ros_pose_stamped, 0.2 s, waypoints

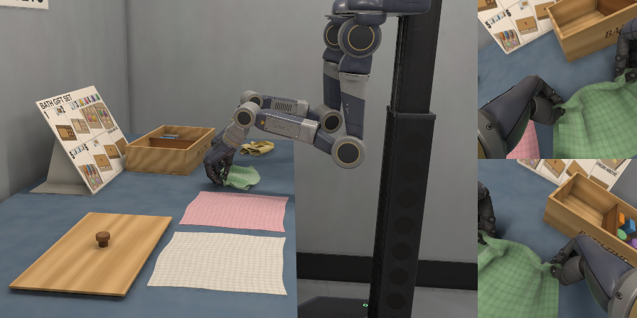R 462 -66 22, -14 25 -96, 99 1 -15, 0, tips 14 34 123, 21 46 124, 3 44 124, -13 47 122, -28 49 110. L 455 93 23, -13 -25 -96, -99 -1 14, 0, tips 16 -34 123, 21 -47 124, 3 -43 124, -13 -47 122, -28 -49 109. Base. Camera 262 1563 475, 9 -96 -26, -100 -10 2
right_pose: {position: {x: 0.4619, y: -0.0661, z: 0.0215}, orientation: {x: -0.704, y: -0.695, z: -0.036, w: 0.141}}
right_gripper: {position: 0.0000}
right_thumb: {thumb_x: 0.0144, thumb_y: 0.0338, thumb_z: 0.1227}
right_index: {index_x: 0.0210, index_y: 0.0456, index_z: 0.1241}
right_middle: {middle_x: 0.0030, middle_y: 0.0442, middle_z: 0.1243}
right_ring: {ring_x: -0.0128, ring_y: 0.0474, ring_z: 0.1218}
right_little: {little_x: -0.0279, little_y: 0.0486, little_z: 0.1096}
left_pose: {position: {x: 0.4550, y: 0.0927, z: 0.0230}, orientation: {x: 0.709, y: -0.690, z: 0.041, w: 0.138}}
left_gripper: {position: 0.0000}
left_thumb: {thumb_x: 0.0162, thumb_y: -0.0341, thumb_z: 0.1234}
left_index: {index_x: 0.0210, index_y: -0.0466, index_z: 0.1243}
left_middle: {middle_x: 0.0032, middle_y: -0.0434, middle_z: 0.1241}
left_ring: {ring_x: -0.0127, ring_y: -0.0469, ring_z: 0.1218}
left_little: {little_x: -0.0277, little_y: -0.0493, little_z: 0.1093}
base: {forward: 0.0000, left: 0.0000, turn_left: 0.000}

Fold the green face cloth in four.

right_pose: {position: {x: 0.4639, y: -0.0740, z: 0.0207}, orientation: {x: -0.702, y: -0.701, z: -0.012, w: 0.123}}
right_thumb: {thumb_x: 0.0185, thumb_y: 0.0624, thumb_z: 0.1100}
right_index: {index_x: 0.0189, index_y: 0.0287, index_z: 0.1156}
right_middle: {middle_x: 0.0052, middle_y: 0.0375, middle_z: 0.1204}
right_ring: {ring_x: -0.0128, ring_y: 0.0478, ring_z: 0.1217}
right_little: {little_x: -0.0279, little_y: 0.0485, little_z: 0.1096}
left_pose: {position: {x: 0.4560, y: 0.1013, z: 0.0222}, orientation: {x: 0.711, y: -0.693, z: 0.015, w: 0.121}}
left_thumb: {thumb_x: 0.0190, thumb_y: -0.0652, thumb_z: 0.1092}
left_index: {index_x: 0.0185, index_y: -0.0289, index_z: 0.1143}
left_middle: {middle_x: 0.0054, middle_y: -0.0371, middle_z: 0.1204}
base: {forward: 0.0000, left: -0.0002, turn_left: 0.000}
